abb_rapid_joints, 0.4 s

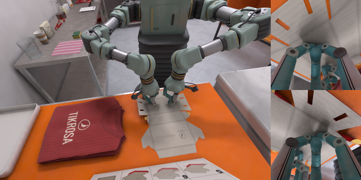R joints 88 23 -96 92 -114 87 28, 525 -45 17, 2 18 -98, -97 -24 -7, 7, tips 0 -4 141, 9 5 147, 17 -9 108. L joints 99 21 -112 101 -115 71 77, 517 38 15, 18 -14 -97, 96 25 14, 6, tips 0 6 142, 7 -4 145, 17 10 108. Torso joints 273. Base. Camera 943 -43 571, -66 -14 -74, -12 99 -8
T_ROB_R: MoveAbsJ [88.4,23.3,-96.2,91.5,-114.3,86.6,28.5], vmax, fine, tool0;
T_ROB_R: g_MoveTo 6.6;
T_ROB_R: Set_thumb [0.0,-4.0,141.2];
T_ROB_R: Set_index [9.3,4.7,146.9];
T_ROB_R: Set_middle [17.0,-9.4,108.3];
T_ROB_L: MoveAbsJ [98.9,20.7,-112.4,101.3,-114.6,70.5,76.6], vmax, fine, tool0;
T_ROB_L: g_MoveTo 6.2;
T_ROB_L: Set_thumb [0.0,5.7,142.3];
T_ROB_L: Set_index [7.1,-4.1,145.0];
T_ROB_L: Set_middle [16.9,9.5,108.1];
Set_torso [272.8];
Set_base [0.0,0.0,0.0];

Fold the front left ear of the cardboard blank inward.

T_ROB_R: MoveAbsJ [87.4,23.0,-96.5,90.8,-114.8,85.7,28.4], vmax, fine, tool0;
T_ROB_R: g_MoveTo 6.5;
T_ROB_R: Set_thumb [0.0,-4.2,141.9];
T_ROB_R: Set_index [8.4,5.6,147.3];
T_ROB_R: Set_middle [17.2,-9.3,108.2];
T_ROB_L: MoveAbsJ [99.1,20.7,-112.4,101.1,-114.2,70.8,76.2], vmax, fine, tool0;
T_ROB_L: g_MoveTo 13.0;
T_ROB_L: Set_thumb [0.0,4.4,141.2];
T_ROB_L: Set_index [18.6,-9.4,151.3];
T_ROB_L: Set_middle [17.2,9.6,108.0];
Set_base [0.0,-0.1,0.0];
